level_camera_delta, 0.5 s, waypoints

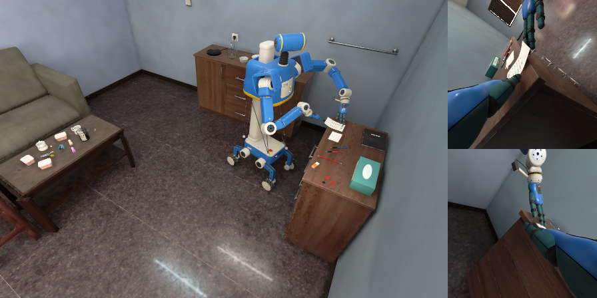R 739 1178 1576, 12 99 0, 99 -12 -2, 30, tips 55 104 74, 27 144 96, 5 154 102. L 995 1169 1635, 21 96 -16, 36 8 93, 31, tips 55 -104 75, 27 -145 95, 5 -155 101. Base. Camera 1427, 0 68 74, 100 -1 0

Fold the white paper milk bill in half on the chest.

R532443454503472515499t500500500i500499500m500500500 L501504502503501499495t500500500i503507507m500503503 B500500500
